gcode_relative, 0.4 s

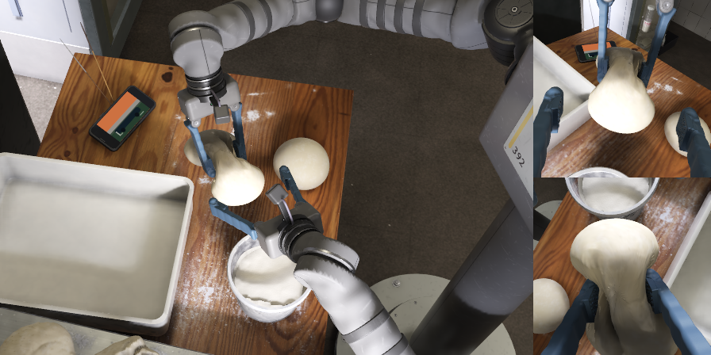R 549 -263 207, -8 40 -91, 98 21 0, 46. L 528 -166 246, 18 -86 -47, -98 -21 0, 124. Camera 743 411 1328, -20 -47 -86, -95 30 5

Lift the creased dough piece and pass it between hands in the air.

T1 G91 G1 X0.0 Y0.0 Z0.0 A0.0 B0.0 C0.0 S44.2
T2 G91 G1 X2.3 Y-13.3 Z-11.6
